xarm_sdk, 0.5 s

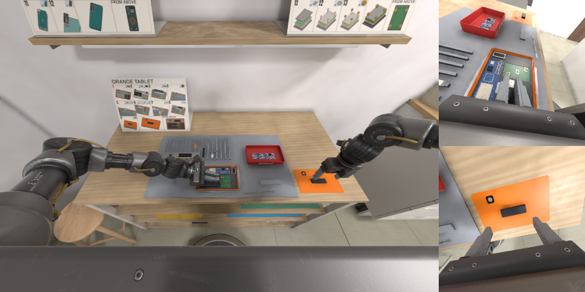R 415 -472 80, 0 0 -100, 1 -100 0, 86. L 434 15 30, 3 -86 -50, -100 -3 0, 13. Base. Head 0 52. Camera 125 0 669, 61 0 -79, 0 -100 0
right.set_servo_cartesian([414.5, -471.6, 79.7, 179.8, 0.1, 0.4])
right.set_gripper_position(661)
left.set_servo_cartesian([434.3, 15.4, 30.2, -179.7, -59.8, -88.6])
left.set_gripper_position(97)
base.move(0.0, 0.0, 0.0)
head.move(0.0, 52.1)

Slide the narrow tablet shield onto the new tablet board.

right.set_servo_cartesian([414.5, -471.6, 79.6, 179.9, 0.2, 0.4])
left.set_servo_cartesian([433.9, 15.0, 25.2, -179.2, -59.8, -89.0])
left.set_gripper_position(74)
